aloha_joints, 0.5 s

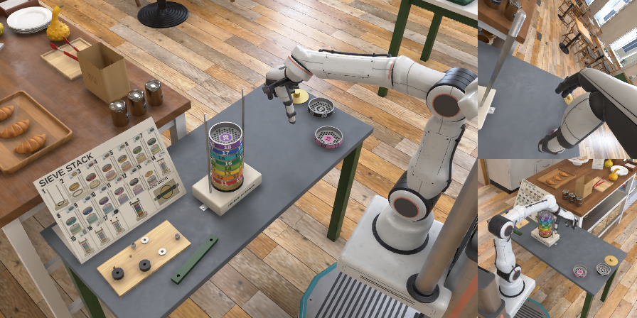R joints 5 -6 113 -48 56 29, 560 -129 269, -10 -12 -99, 82 -58 -1, 120, tips 21 -4 177, 33 137 178, 9 137 178, -14 57 93, -31 55 85. Torso joints 428. Base. Camera 7 1006 1303, 38 -59 -72, -84 -54 0
[0.093, -0.107, 1.975, -0.836, 0.981, 0.503, 0.88, 0.021, -0.004, 0.177, 0.033, 0.137, 0.178, 0.009, 0.137, 0.178, -0.014, 0.057, 0.093, -0.031, 0.055, 0.085, 0.428, 0.000, 0.000, 0.000]

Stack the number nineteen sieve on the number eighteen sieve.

[0.267, -0.062, 2.145, -0.951, 0.807, 0.781, 0.88, 0.021, -0.004, 0.177, 0.033, 0.137, 0.178, 0.009, 0.137, 0.178, -0.014, 0.057, 0.093, -0.030, 0.055, 0.084, 0.428, 0.000, 0.000, 0.000]
